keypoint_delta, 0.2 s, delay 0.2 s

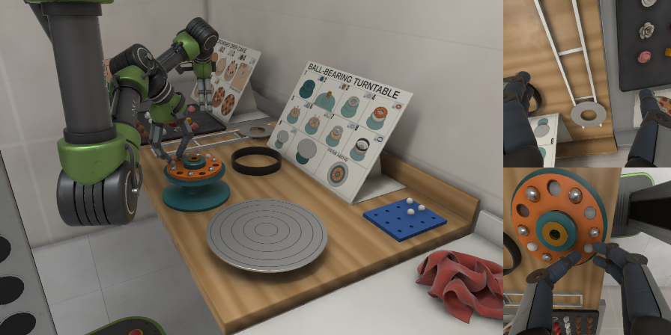R -195 408 889, 0 100 0, -82 0 -57, 16, tips 0 -17 146, 12 16 147, -12 15 146. L -155 391 1255, 0 100 -1, -17 1 98, 126, tips 0 86 139, 12 -85 140, -12 -85 140. Base. Camera 522, 0 45 89, 100 0 0

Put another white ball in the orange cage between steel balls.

R573478485507499497493499504t500500500i500499500m500500500 L500500500t500500500i500499500m500500501 B500500500
